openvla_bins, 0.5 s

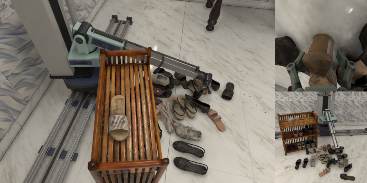R 618 -26 1733, 18 37 91, -94 32 5, 84. Base. Camera 1386, 0 -61 -79

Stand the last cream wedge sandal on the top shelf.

128 128 128 128 128 128 142 128 128 128
